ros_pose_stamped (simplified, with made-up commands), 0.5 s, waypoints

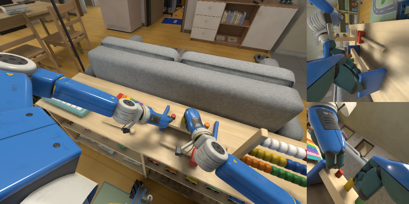R 505 23 110, 56 25 -79, 72 31 61, 0, tips 21 44 81, 17 49 125, 7 43 74. L 482 113 86, 72 -5 -69, 6 100 -1, 12, tips 15 -25 125, 21 -52 125, 4 -51 125. Camera 129 28 587, 63 25 -73, 37 -93 0
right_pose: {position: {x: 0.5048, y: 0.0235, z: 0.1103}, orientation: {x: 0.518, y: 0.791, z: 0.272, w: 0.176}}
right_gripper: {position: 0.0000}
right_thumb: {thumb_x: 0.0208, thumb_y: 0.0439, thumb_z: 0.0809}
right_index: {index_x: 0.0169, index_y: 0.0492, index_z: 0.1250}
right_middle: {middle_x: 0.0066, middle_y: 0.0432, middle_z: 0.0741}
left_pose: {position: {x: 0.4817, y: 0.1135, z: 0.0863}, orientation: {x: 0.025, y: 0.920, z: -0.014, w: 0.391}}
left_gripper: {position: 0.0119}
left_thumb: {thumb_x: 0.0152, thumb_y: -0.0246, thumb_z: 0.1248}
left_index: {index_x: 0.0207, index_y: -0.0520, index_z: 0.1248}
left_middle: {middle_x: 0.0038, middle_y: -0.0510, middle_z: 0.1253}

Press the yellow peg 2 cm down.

right_pose: {position: {x: 0.5064, y: 0.0238, z: 0.0913}, orientation: {x: 0.520, y: 0.793, z: 0.267, w: 0.174}}
right_thumb: {thumb_x: 0.0211, thumb_y: 0.0439, thumb_z: 0.0810}
right_index: {index_x: 0.0170, index_y: 0.0474, index_z: 0.1247}
right_middle: {middle_x: 0.0066, middle_y: 0.0432, middle_z: 0.0740}
left_pose: {position: {x: 0.4824, y: 0.1173, z: 0.0755}, orientation: {x: 0.024, y: 0.923, z: -0.010, w: 0.383}}
left_gripper: {position: 0.0000}
left_thumb: {thumb_x: 0.0162, thumb_y: -0.0382, thumb_z: 0.1218}
left_index: {index_x: 0.0209, index_y: -0.0462, index_z: 0.1226}
left_middle: {middle_x: 0.0042, middle_y: -0.0473, middle_z: 0.1238}
